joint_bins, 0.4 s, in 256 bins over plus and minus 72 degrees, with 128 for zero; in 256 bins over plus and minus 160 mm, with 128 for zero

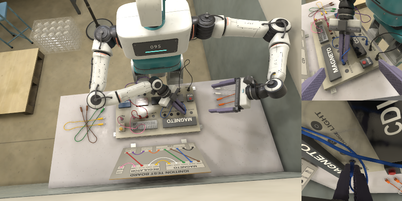R joints 74 15 -104 122 -153 61 68, 358 129 61, 40 57 -72, -82 57 0, 9. L joints 94 80 -91 104 -44 86 -83, 355 264 216, -20 -68 -70, -96 28 0, 125. Torso joints 337. Base. Camera 653 -1 1017, -37 -6 -93, 6 99 -9

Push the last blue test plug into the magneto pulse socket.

126 127 126 124 128 126 126 0 128 128 128 127 128 128 128 250 128 128 128 128
